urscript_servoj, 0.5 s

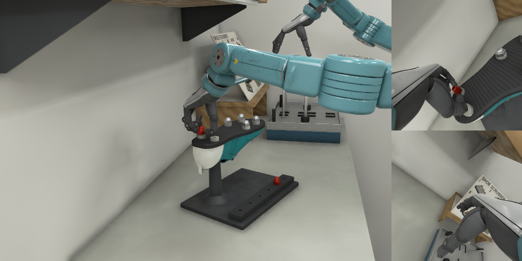R joints 118 42 -72 99 78 -98 55, 532 -196 354, 0 0 -100, 100 0 0, 96, tips 15 -12 123, 21 106 124, 4 106 125. L joints 111 56 -96 83 84 -61 21, 623 340 196, -1 1 -100, -99 16 1, 13, tips 18 -27 107, 18 -66 108, 7 -44 68. Torso joints 276. Base. Camera 197 1125 470, 47 -84 -28, -88 -48 -5
servoj([2.0572, 0.7264, -1.2560, 1.7331, 1.3581, -1.7086, 0.9560]) # right
rq_move(0) # right
set_thumb([0.015, -0.012, 0.123]) # right
set_index([0.021, 0.106, 0.124]) # right
set_middle([0.004, 0.106, 0.125]) # right
servoj([1.9381, 0.9689, -1.6714, 1.4477, 1.4648, -1.0590, 0.3599]) # left
rq_move(220) # left
set_thumb([0.018, -0.027, 0.107]) # left
set_index([0.018, -0.066, 0.108]) # left
set_middle([0.007, -0.044, 0.068]) # left
set_torso([0.276])
set_base([0.000, 0.000, 0.0000])

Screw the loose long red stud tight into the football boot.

servoj([2.0624, 0.7254, -1.2538, 1.7317, 1.3606, -1.7126, 0.9554]) # right
servoj([2.0147, 0.7216, -1.8023, 1.4232, 1.1488, -1.5838, 1.5984]) # left
rq_move(236) # left
set_thumb([0.018, -0.032, 0.106]) # left
set_index([0.018, -0.063, 0.108]) # left
set_middle([0.007, -0.044, 0.074]) # left
set_torso([0.274])
